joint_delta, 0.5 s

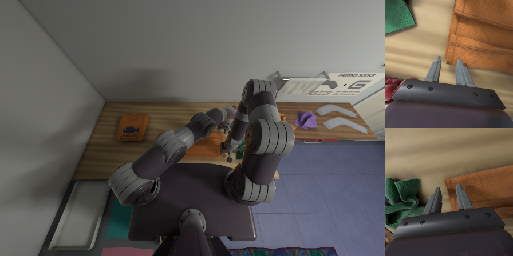R joints 7 37 43 115 -1 -15 -6, 286 -208 846, 1 -1 -100, 1 100 -1, 37. L joints -46 83 7 36 0 54 47, 444 -204 845, 0 0 -100, -1 100 0, 37. Torso joints 792. Base. Head 0 60. Camera 9 14 1652, 50 -1 -87, 0 -100 1

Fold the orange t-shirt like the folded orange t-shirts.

R494555514453502478504499 L498526507491504464503500 B500500500
